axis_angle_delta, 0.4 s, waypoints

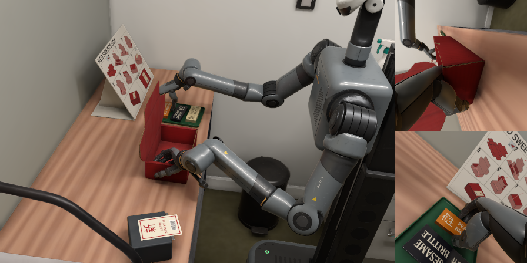R 685 -331 23, 0 -1 -100, 100 0 0, 40, tips 17 19 123, 26 75 125, 6 75 124, -15 74 121. L 612 112 38, 77 5 -63, 0 100 9, 24, tips 17 -26 124, 25 -67 124, 6 -67 125, -14 -67 121. Base. Camera 389 1146 931, 8 -82 -56, -99 -14 6

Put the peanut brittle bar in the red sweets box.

right position: -0.1 0.1 1.8; rotation: 0.91 0.39 0.15 0.1; gripper: 2.5; thumb: 0.0 1.1 -0.1; index: 0.0 -0.7 -0.1; middle: 0.0 -0.2 -0.1; ring: 0.0 -0.2 0.0
left gripper: 2.4; thumb: 0.0 0.0 0.0; index: 0.0 0.0 0.0; middle: 0.0 0.1 0.0; ring: 0.0 0.0 0.0
base: 0.0 0.0 0.0
